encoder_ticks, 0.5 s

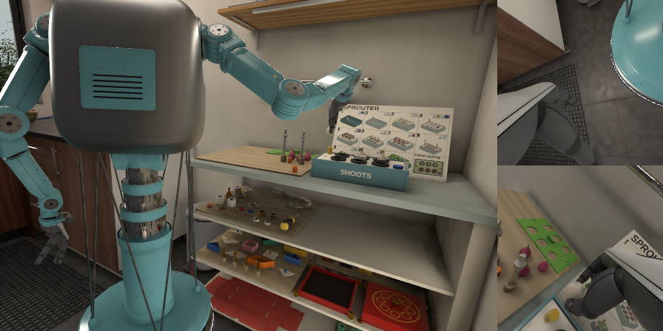R joints -33 38 81 92 75 -82 -32, 174 -688 922, 4 5 -100, 95 -32 2, 15, tips 15 26 124, 15 68 126, 7 43 66. L joints -17 27 -38 58 -10 -25 49, 28 340 444, -54 17 -83, -84 -1 54, 96, tips 15 12 123, 21 -106 124, 4 -106 125. Torso joints 293. Base. Camera -840 -263 1007, 97 -9 -23, -9 -100 4
1669,2486,2974,3092,2905,1110,1687,15,15,26,124,15,68,126,7,43,66,1858,2359,1621,2712,1932,1759,2608,96,15,12,123,21,-106,124,4,-106,125,293,0,0,2048

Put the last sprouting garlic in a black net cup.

1660,2513,3002,2842,2987,1074,1365,1,15,31,124,16,63,125,7,43,66,1858,2359,1621,2712,1933,1759,2608,96,15,12,123,21,-106,124,4,-106,125,293,0,0,2048
